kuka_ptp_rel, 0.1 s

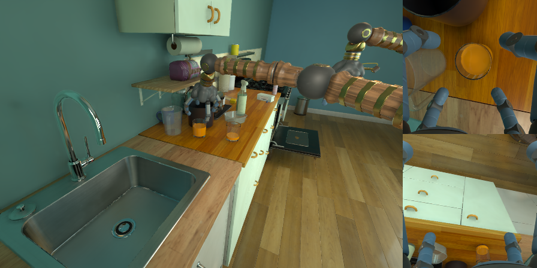R joints 52 101 -76 108 105 -100 -31, 633 -232 255, 0 0 -100, 0 100 0, 195, tips 0 -110 179, 109 0 179, 0 109 179, -109 0 179. L joints -13 94 90 40 -75 -74 50, 1034 293 155, 41 -12 -90, -21 -98 3, 117, tips 0 69 179, 69 0 179, 0 -68 179, -68 0 179. Torso joints 297. Camera 181 809 501, 77 -47 -44, -51 -86 2

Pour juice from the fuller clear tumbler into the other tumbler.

L: PTP_REL {A1 0.77, A2 -0.14, A3 0.14, A4 -1.59, A5 0.29, A6 0.30, A7 0.41}
L: GRIP(117.7)
